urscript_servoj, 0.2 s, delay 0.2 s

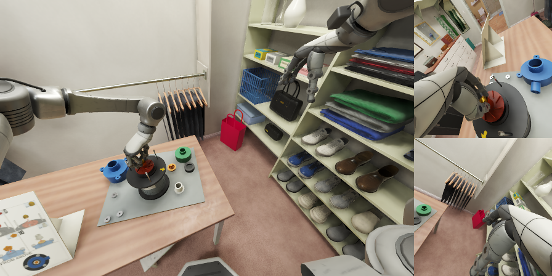R joints 64 84 -17 113 -93 100 -138, 500 -323 527, 0 0 -100, 100 0 0, 104, tips 9 -10 133, 25 112 135, 7 113 135, -11 113 131. L joints 92 47 -102 85 -73 102 5, 546 217 220, 0 -1 -100, 70 -72 0, 13, tips 16 -36 133, 25 -64 134, 4 -66 135, -12 -47 60. Torso joints 764. Base. Camera 140 -12 698, 73 -10 -68, -13 -99 0
servoj([1.1165, 1.4734, -0.2952, 1.9636, -1.6307, 1.7472, -2.4086]) # right
rq_move(0) # right
set_thumb([0.009, -0.010, 0.133]) # right
set_index([0.025, 0.112, 0.135]) # right
set_middle([0.007, 0.113, 0.135]) # right
set_ring([-0.011, 0.113, 0.131]) # right
servoj([1.5992, 0.8225, -1.7778, 1.4789, -1.2809, 1.7782, 0.0819]) # left
rq_move(223) # left
set_thumb([0.016, -0.036, 0.133]) # left
set_index([0.025, -0.064, 0.134]) # left
set_middle([0.004, -0.066, 0.135]) # left
set_ring([-0.012, -0.047, 0.060]) # left
set_torso([0.764])
set_base([0.000, 0.000, 0.0000])

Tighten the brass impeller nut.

servoj([1.1176, 1.4739, -0.2944, 1.9654, -1.6297, 1.7481, -2.4067]) # right
servoj([1.6711, 0.8395, -1.7968, 1.7288, -1.6031, 1.7167, -0.3257]) # left
rq_move(255) # left
set_thumb([0.016, -0.074, 0.114]) # left
set_index([0.022, -0.048, 0.128]) # left
set_middle([0.006, -0.046, 0.124]) # left
set_base([0.000, 0.000, -0.0003])
